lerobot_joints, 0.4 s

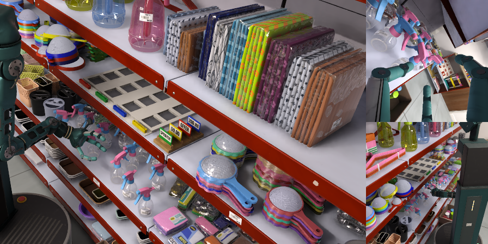R joints -77 -17 106 -55 -54 143, 351 204 155, 96 -19 -21, -7 -87 48, 87, tips 0 -41 152, 63 37 152, -35 20 152. Torso joints 527. Base. Camera 940 -1126 1315, -14 82 -56, 96 25 12
{"j1.pos": -76.6, "j2.pos": -17.4, "j3.pos": 106.0, "j4.pos": -55.4, "j5.pos": -53.6, "j6.pos": 143.4, "grip.pos": 59, "thumb_x.pos": 0.0, "thumb_y.pos": -40.8, "thumb_z.pos": 152.0, "index_x.pos": 63.4, "index_y.pos": 36.6, "index_z.pos": 152.3, "middle_x.pos": -35.3, "middle_y.pos": 20.4, "middle_z.pos": 152.2, "t1.pos": 527.2, "forward.pos": 0.0, "left.pos": 0.0, "turn_left.pos": 0.0}

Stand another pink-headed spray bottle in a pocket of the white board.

{"j1.pos": -71.0, "j2.pos": -13.0, "j3.pos": 93.8, "j4.pos": -56.2, "j5.pos": -43.6, "j6.pos": 146.1, "grip.pos": 59, "thumb_x.pos": 0.0, "thumb_y.pos": -41.0, "thumb_z.pos": 152.0, "index_x.pos": 64.0, "index_y.pos": 36.4, "index_z.pos": 152.4, "middle_x.pos": -35.4, "middle_y.pos": 20.5, "middle_z.pos": 152.2, "t1.pos": 527.3, "forward.pos": 0.3, "left.pos": 0.0, "turn_left.pos": 0.0}
